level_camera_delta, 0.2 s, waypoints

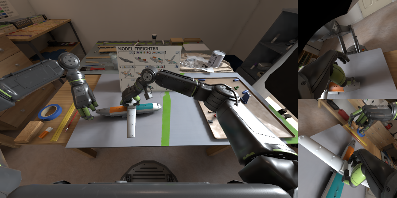R -99 455 340, -1 100 1, -99 -1 -13, 11, tips 18 29 105, 18 65 106, 6 43 74, -10 40 66, -22 39 60. L -286 400 265, -1 100 0, -43 0 90, 55, tips 15 -11 124, 23 -82 125, 6 -82 125, -10 -41 66, -22 -39 60. Base. Head 0 49. Camera 536, 0 76 65, 100 0 0

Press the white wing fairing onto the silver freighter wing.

R501516500499500499501t500501501i500500502m500500499r500500500l500500500 L500500501500500500501t500501500i500500500m500499500r500500500l501500499 B500500500
